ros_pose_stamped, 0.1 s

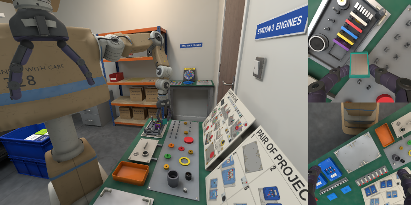R 284 10 1228, 0 0 -100, 0 100 0, 126, tips 0 -74 146, 0 74 147. L 88 534 867, 0 0 -100, 32 95 1, 27, tips 0 22 146, 0 -21 147. Base. Camera 674 -28 1287, -72 60 -34, 66 75 -7
right_pose: {position: {x: 0.2840, y: 0.0097, z: 1.2284}, orientation: {x: 0.000, y: -1.000, z: 0.001, w: 0.001}}
right_gripper: {position: 0.1261}
right_thumb: {thumb_x: 0.0000, thumb_y: -0.0744, thumb_z: 0.1461}
right_index: {index_x: 0.0000, index_y: 0.0736, index_z: 0.1467}
left_pose: {position: {x: 0.0882, y: 0.5343, z: 0.8671}, orientation: {x: 0.165, y: 0.986, z: 0.002, w: 0.002}}
left_gripper: {position: 0.0266}
left_thumb: {thumb_x: 0.0000, thumb_y: 0.0218, thumb_z: 0.1459}
left_index: {index_x: 0.0000, index_y: -0.0215, index_z: 0.1467}
base: {forward: 0.0000, left: 0.0000, turn_left: 0.000}

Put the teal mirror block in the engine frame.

right_pose: {position: {x: 0.2838, y: 0.0099, z: 1.2285}, orientation: {x: 0.000, y: -1.000, z: 0.001, w: 0.000}}
left_pose: {position: {x: 0.0752, y: 0.5067, z: 0.8671}, orientation: {x: 0.329, y: 0.944, z: -0.001, w: 0.003}}
left_gripper: {position: 0.0118}
left_thumb: {thumb_x: 0.0000, thumb_y: 0.0108, thumb_z: 0.1422}
left_index: {index_x: 0.0000, index_y: -0.0046, index_z: 0.1408}
base: {forward: -0.0001, left: 0.0000, turn_left: 0.000}
